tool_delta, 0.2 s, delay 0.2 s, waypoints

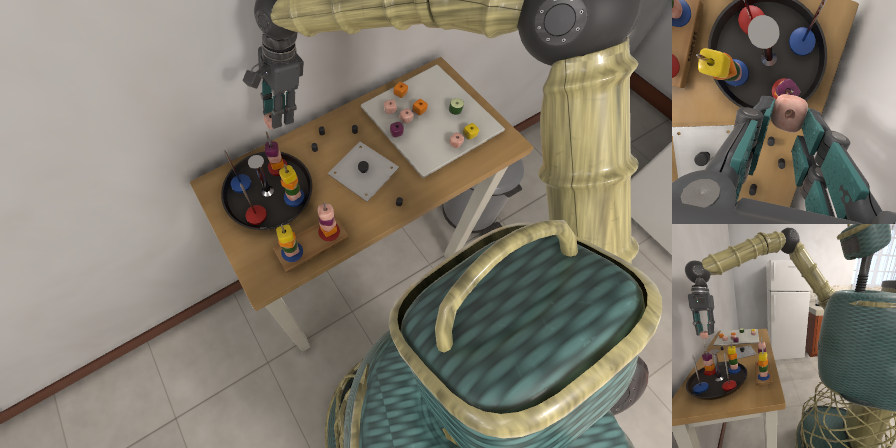R -169 709 631, -18 98 -11, -52 1 86, 30. Base. Camera 905, -5 90 44, 100 6 0

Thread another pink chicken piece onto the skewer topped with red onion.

R521500504500501500498 B500500500
